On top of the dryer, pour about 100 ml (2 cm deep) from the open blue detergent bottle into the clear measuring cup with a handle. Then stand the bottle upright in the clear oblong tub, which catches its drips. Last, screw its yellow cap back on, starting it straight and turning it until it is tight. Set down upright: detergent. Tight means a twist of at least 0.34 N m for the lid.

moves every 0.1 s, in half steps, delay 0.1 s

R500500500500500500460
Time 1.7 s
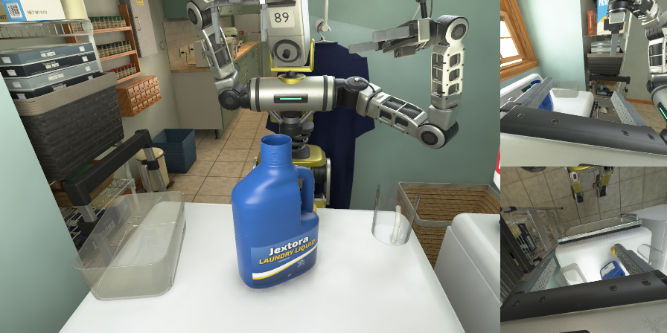C528 R493514462500600500599500485110e462494518 L563517438401507486488529595110e634582458

R502506493499504498460 L503498503502498499500
R504514482497508497460e487506487 L510496505503494497500
R509528465492520494475e474512479 L521492512509488495500
R514542449485536488500e465516478 L534488520514482491500
R517548439483548481500e459518478 L545486527519476487500
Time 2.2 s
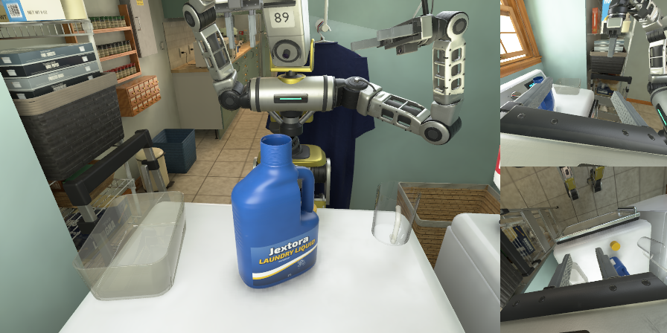C528 R494518457503600496597496474044e460495516 L566516440403511480483525595110e636580460

R517548437481554477500e454522476 L551484531521472487500
R517546437483556474500e449528473 L552484533523472486500
R517544439484556472500e449532473 L553484532523472486500
R516542442485556467500e450536473 L555484532523472486500
R517542444486554465500e454536476 L556484534523470486500
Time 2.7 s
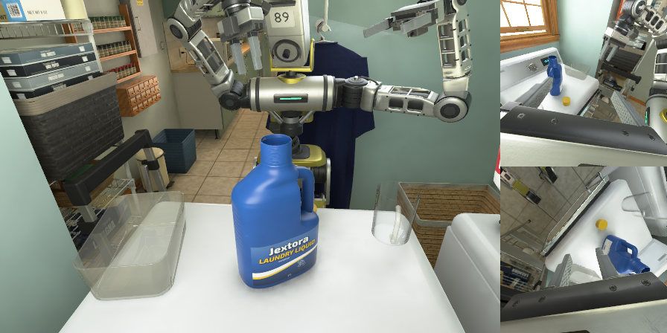C528 R499532439519594473565467431044e445504507 L582511449414530458459509591110e649564472

R515540446490554463500e464528487 L552484533523472486500
R515538446491552461500e468524488 L548484530519474487500
R515538446492550458500e471526489 L540488524515480488500e504458518
R515536446494548458500 L527492516510486492500e506472519
R513536447495548455500 L513496508505494496500e504486511
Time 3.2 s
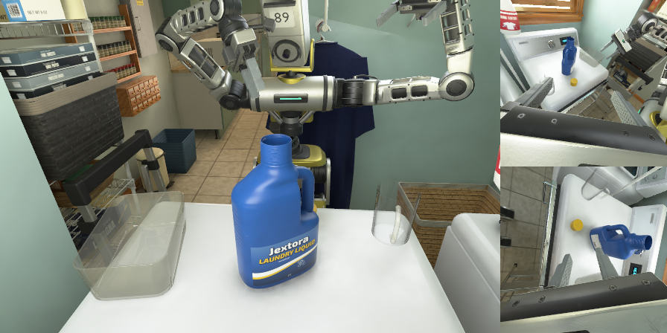C528 R503542426532583455517448417044e438509504 L593508456427545448442501582110e651553476

R514536449496546453500
R513538447498542450500e482524483
R513538445500540449500e487522479 L499500498500500500500
R513536447503538446500
R514536449503536446500
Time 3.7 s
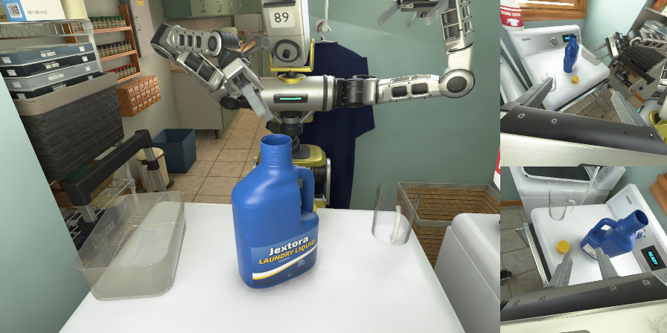C528 R507552410545563437456454423044e435514500 L594507456429547448441500581110e651551478

R515540446504534444500e520498478
R516542442504532444500
R516542442506528445500
R517538444505522447500e567484462
R510532450502518457500e543508458
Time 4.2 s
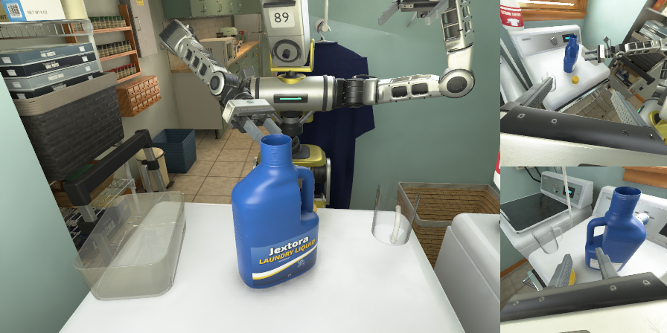C528 R511563396554541426422489438044e447511492 L594507457429547448441500581110e651551477

R501526460501512472500e521518463
R500516477500506487500e509514478 L498500501
Re505504490
hold
R500500500500500500500
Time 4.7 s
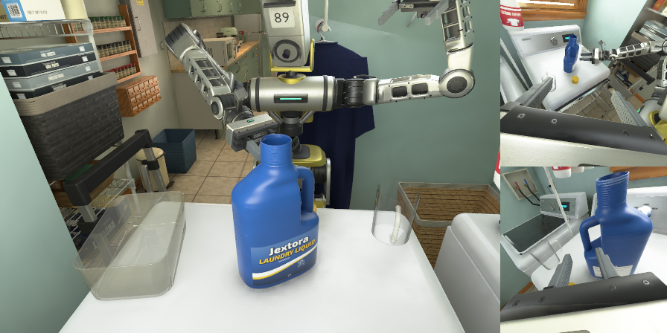C528 R512567390554534423418500443044e449514487 L594507457429547448441500581110e651551477

hold
hold
R502502495
R506504487
R516512473500502500500
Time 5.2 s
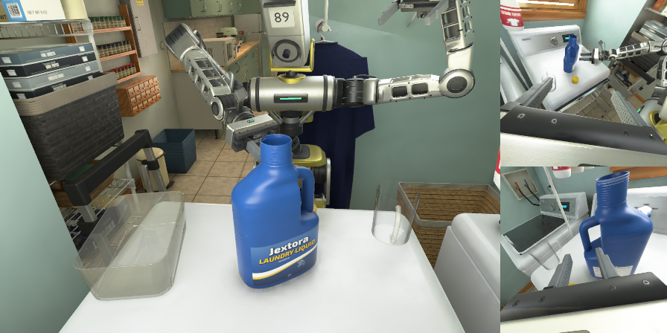C528 R512567390554534423418500443044e450514487 L594507457429547448441500581110e651551478

R524520458
R533524448500502500500
R537526443
R537524447
R531520455
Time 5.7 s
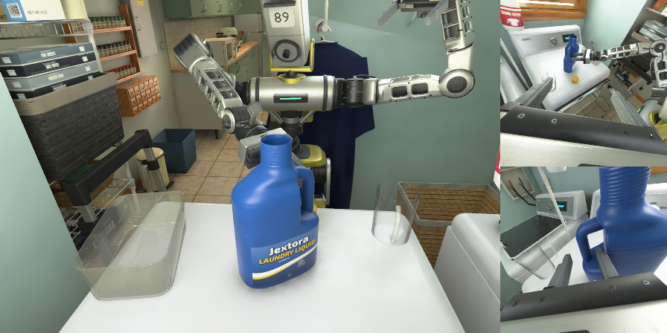C528 R520573377553534422417500444044e457521477 L594507457429547448441500581110e651551478

R522514465
R518512473
R512508481
R508506487
R504502492
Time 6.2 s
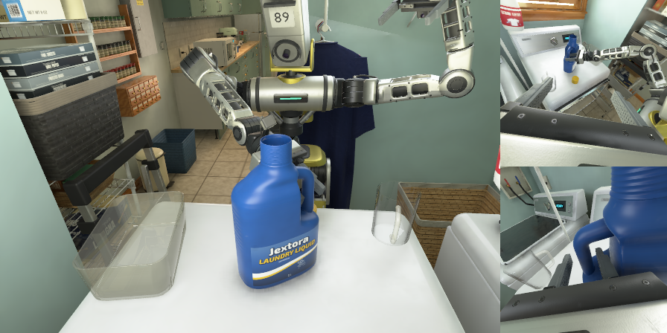C528 R525576369553534422417500444044e462529469 L594507457429547448441500581110e651551478

hold
hold
R500500500500500500460
R500500500500500500460
R500500500500500500470
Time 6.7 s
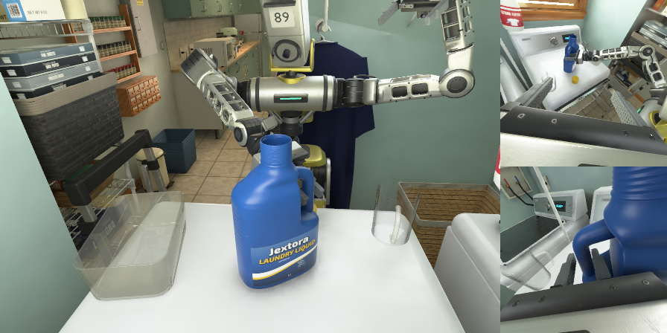C528 R525576369553534422417500444024e462530469 L594507457429547448441500581110e651551478

hold
hold
hold
R500490500
R501478502
